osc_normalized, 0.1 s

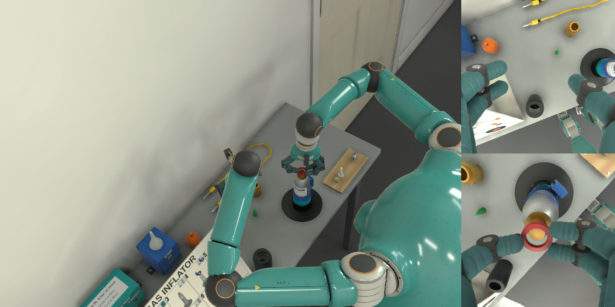R 422 -53 198, 7 3 -100, -79 -61 -8, 22, tips 0 -22 130, 12 18 131, -12 17 131. L 498 162 323, 35 -16 -92, -42 -91 0, 62, tips 0 40 146, 12 -39 147, -12 -39 147. Base. Camera -132 773 1637, 44 -42 -80, -78 -61 -11

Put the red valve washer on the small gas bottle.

[0.003, -0.003, -0.007, 0.000, 0.000, 0.000, 0.89, 0.000, 0.000, 0.000, 0.000, 0.000, 0.000, 0.000, 0.000, 0.000, 0.000, 0.000, 0.000, 0.000, 0.000, 0.000, 0.00, 0.000, 0.000, 0.000, 0.000, 0.000, 0.000, 0.000, 0.000, 0.000, 0.000, 0.000, 0.000]
